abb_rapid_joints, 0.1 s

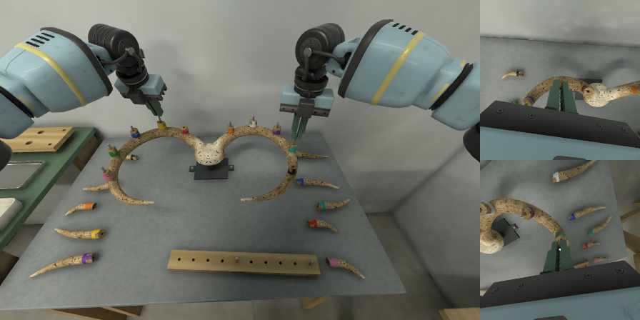R joints 125 23 -90 70 -85 94 -120, 613 -153 214, 0 0 -100, -23 -97 0, 4. L joints 120 27 -82 55 -99 80 -161, 726 255 214, 31 -5 -95, -14 -99 0, 4. Torso joints 391. Base. Head 0 46. Camera 201 0 536, 70 0 -72, 0 -100 0
T_ROB_R: MoveAbsJ [124.6,23.3,-90.4,70.0,-85.0,94.2,-120.0], vmax, fine, tool0;
T_ROB_R: g_MoveTo 4.3;
T_ROB_L: MoveAbsJ [119.5,27.1,-82.5,54.5,-99.5,80.1,-160.7], vmax, fine, tool0;
T_ROB_L: g_MoveTo 4.3;
Set_torso [391.0];
Set_base [0.0,0.0,0.0];
Set_head [-0.1,45.7];

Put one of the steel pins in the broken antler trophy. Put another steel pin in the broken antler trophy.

T_ROB_R: MoveAbsJ [124.1,23.4,-90.6,70.2,-85.2,93.6,-119.9], vmax, fine, tool0;
T_ROB_R: g_MoveTo 0.3;
T_ROB_L: MoveAbsJ [119.0,27.2,-82.6,54.7,-99.7,79.6,-160.5], vmax, fine, tool0;
T_ROB_L: g_MoveTo 0.3;
